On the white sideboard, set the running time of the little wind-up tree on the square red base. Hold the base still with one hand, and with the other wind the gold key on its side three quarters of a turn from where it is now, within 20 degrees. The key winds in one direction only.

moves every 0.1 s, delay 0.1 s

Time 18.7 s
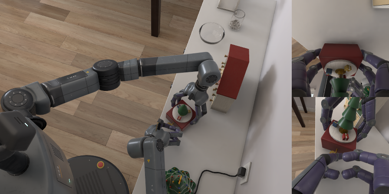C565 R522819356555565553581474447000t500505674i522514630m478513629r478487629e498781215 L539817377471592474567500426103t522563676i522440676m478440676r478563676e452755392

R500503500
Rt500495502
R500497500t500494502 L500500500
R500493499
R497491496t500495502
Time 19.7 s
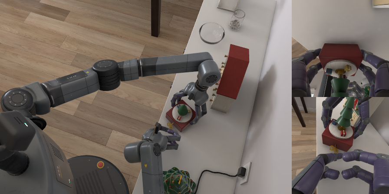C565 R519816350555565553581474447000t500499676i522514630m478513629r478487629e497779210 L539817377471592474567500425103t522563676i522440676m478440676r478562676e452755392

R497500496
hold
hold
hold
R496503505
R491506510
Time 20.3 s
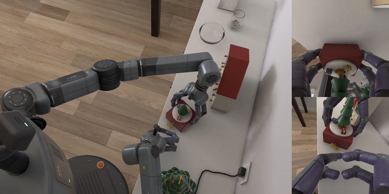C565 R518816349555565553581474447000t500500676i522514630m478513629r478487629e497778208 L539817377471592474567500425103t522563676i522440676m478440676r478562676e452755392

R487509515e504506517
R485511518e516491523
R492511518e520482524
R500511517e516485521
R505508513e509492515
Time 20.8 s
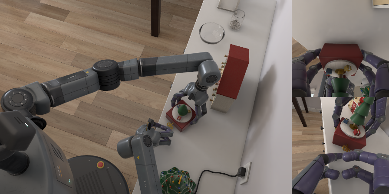C565 R512822358555565552581474447000t500500676i522514630m478513629r478487629e502776219 L539817377471592474567500425103t522563676i522440676m478440676r478562676e452755392

R509501510
R508497507
R506496504
R505494501
R503493499
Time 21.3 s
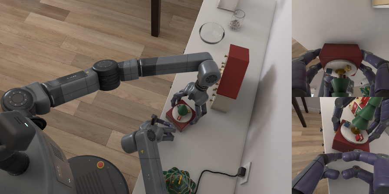C565 R516822362555565553581474447000t500500676i522514630m478513629r478487629e505774224 L539817377471592474567500425103t522563676i522440676m478440676r478562676e452755392

R502492498
R502492498
R502492498
R503493497t501502500
R504494495
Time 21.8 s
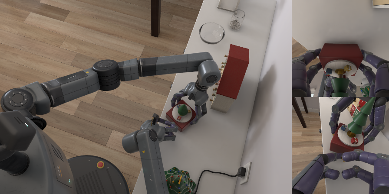C565 R517818361555565553581474447000t500498677i522514630m478513629r478487629e506772223 L539817377471592474567500426103t522563676i522440676m478440676r478562676e452755392

R505495494t501504499
R505497494
R506499494t500505498
R506501494t500505498
R506503493
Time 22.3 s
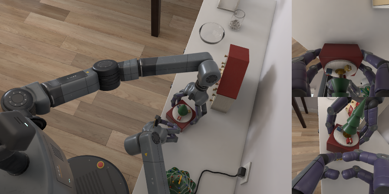C565 R520816359555565553581474448000t501497678i522514630m478513629r478487629e506770220 L539817377471592474567500426103t522563676i522440676m478440676r478563676e452755392

R506505493t499507497
R507507494t499508496
R506508495t498509495
R506507495t498510495
R500501500t498503498
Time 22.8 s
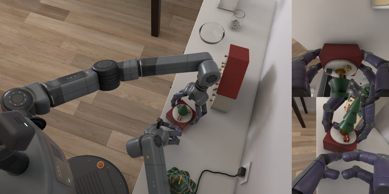C565 R522817356555565553581474447000t500504674i522514630m478513629r478487629e505770217 L539817377471592474567500426103t522563676i522440676m478440676r478563676e452755392

R497495502t500499500
R493493501t501495502
R489493499t501495502
R483496498
R480500496
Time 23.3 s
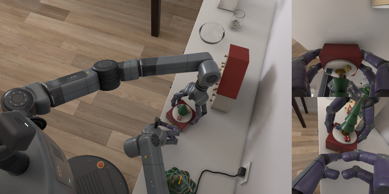C565 R518815356555565553581474447000t500501675i522514630m478513629r478487629e506770217 L539817377471592474567500426103t522563676i522440676m478440676r478563676e452755392

R480502495
R483502496
R486502497
R490502498
R495501499
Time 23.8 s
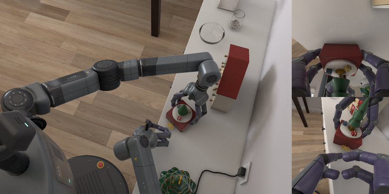C565 R509816354555565553581474448000t500500676i522514630m478513629r478487629e505771217 L539817377471592474567500426103t522563676i522440676m478440676r478563676e452755392

R498500500
hold
hold
R500497500 Lt500476499i500538496m500538496r500458496
R500494500 Lt500490500i500516500m500516500r500482500
R500490500 Lt500501500i500499500m500499500r500501500
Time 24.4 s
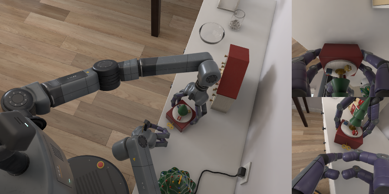C565 R508816354555565553581474447000t500500676i522514630m478513629r478487629e504772217 L539817377471592474567500426103t522563676i522440676m478440676r478563676e452755392

R500486500 L499499500
R500482500 L499493500t500501500i500498500m500498500r500501500
R499480500 L500486500t500502500i500498500m500498500r500502500
R499478500 L500477500t500505500i500493500m500493500r500505500
R500478500 L500471500t500514499i500485500m500485500r500514500
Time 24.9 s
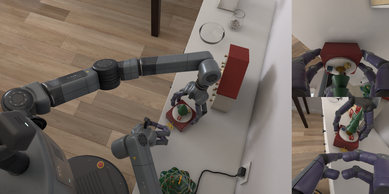C565 R508807354555565553581474447000t500500676i522514630m478513629r478487629e506769218 L539814377471592474567500426109t522566676i522438676m478437676r478566675e452754393

R500479500 L501469500t500520499i500478500m500478500r500520500
R500479500 L501470500t500517500i500481500m500481500r500517500
R500482500 L500469500t500508500
R500485500 L500470500m500497500
R500489500 L500476500e502484502
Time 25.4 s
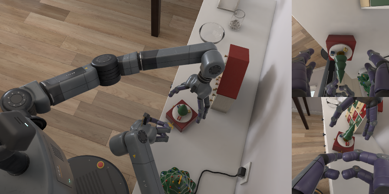C565 R508796354555565553581474448000t500500676i522514630m478513629r478487629e508765219 L539798377471592474567500425151t522588676i522412676m478412676r478588676e453748395

R500493500 L500484500r500499500e501484503
L500491501
R500499500
hold
hold
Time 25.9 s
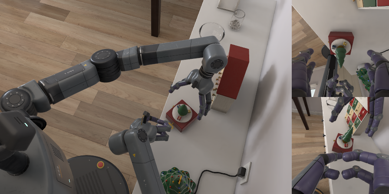C565 R508792354555565553581474447000t500500676i522514630m478513629r478487629e509764220 L540790377471592474567500425151t522588676i522412676m478412676r478587676e454742396

hold
hold
hold
hold
hold
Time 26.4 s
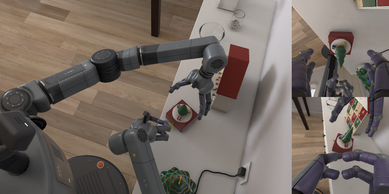C565 R508792354555565553581474447000t500500676i522514630m478513629r478487629e509764220 L540790377471592474567500425151t522588676i522412676m478412676r478587676e454742396

hold
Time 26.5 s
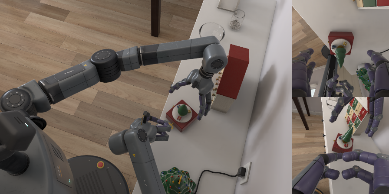C565 R508792354555565553581474447000t500500676i522514630m478513629r478487629e509764220 L540790377471592474567500425151t522588676i522412676m478412676r478587676e454742396

hold
hold
hold
hold
hold
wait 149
done
